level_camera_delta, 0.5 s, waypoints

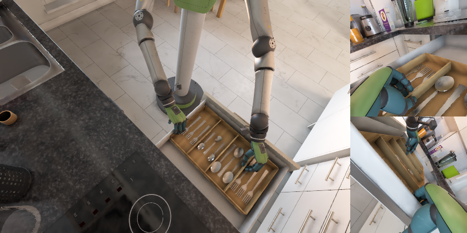R 62 779 319, -2 93 -36, 72 -24 -65, 59, tips 15 -12 123, 20 62 126, 4 62 126, -12 62 122, -28 62 109. L 377 771 132, -28 89 -35, -41 22 88, 6, tips 18 -36 124, 21 -60 123, 4 -53 123, -12 -56 122, -28 -58 110. Camera 801, 5 90 44, 100 -6 0

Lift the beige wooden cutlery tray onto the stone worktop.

R493500502500501500483t500500500i501485495m500485493r500486494l500500500 L506498497500500500494t503464481i499513495m500508497r500501500l500501500
